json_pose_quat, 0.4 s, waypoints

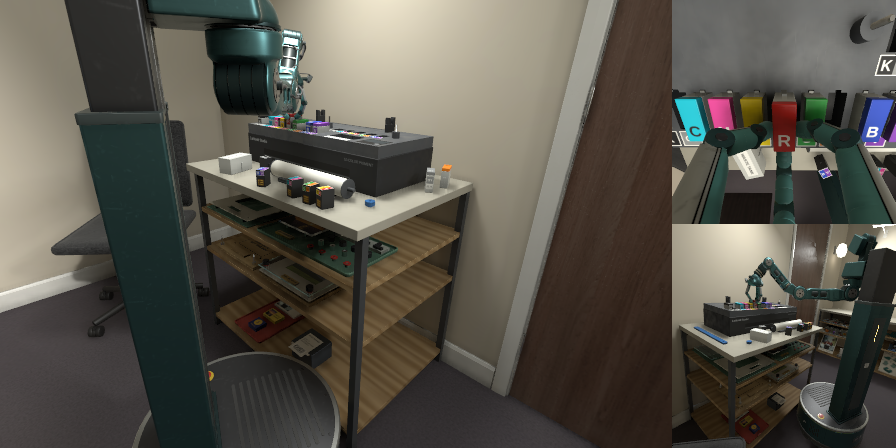R 318 581 977, 1 1 -100, -11 -99 -1, 23, tips 0 -20 152, 18 10 152, -16 9 152. Base. Camera -34 -715 1107, 35 85 -38, 93 -38 2
{"arm": {"position": [0.318, 0.581, 0.977], "rotation": [0.005, -0.998, 0.057, -0.006], "gripper": 0.023, "thumb": [0.000, -0.020, 0.152], "index": [0.018, 0.010, 0.152], "middle": [-0.016, 0.009, 0.152]}, "base": [0.000, 0.000, 0.000]}

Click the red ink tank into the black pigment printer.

{"arm": {"gripper": 0.028, "thumb": [0.000, -0.022, 0.152], "index": [0.020, 0.012, 0.152], "middle": [-0.019, 0.011, 0.151]}}
